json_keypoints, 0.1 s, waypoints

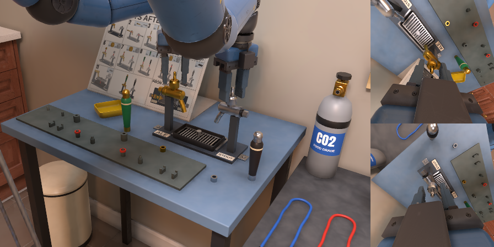R 642 -90 1007, -1 0 -100, -92 39 0, 40. L 642 80 1008, -1 0 -100, -65 76 0, 40. Base. Camera -143 -435 1360, 76 46 -46, 54 -84 4
{"right": {"points": [642.6, -89.3, 1127.4, 669.6, -101.4, 1007.2, 614.0, -77.7, 1007.5]}, "left": {"points": [642.5, 80.3, 1128.4, 622.1, 103.4, 1008.5, 661.4, 57.4, 1008.3]}, "base": [0.0, 0.0, 0.000]}

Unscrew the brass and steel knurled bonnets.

{"right": {"points": [641.6, -89.3, 1119.2, 670.0, -101.1, 999.3, 614.3, -77.6, 999.0]}, "left": {"points": [642.0, 80.0, 1118.8, 622.1, 103.1, 998.9, 661.8, 57.5, 998.8]}, "base": [0.1, 0.2, 0.000]}
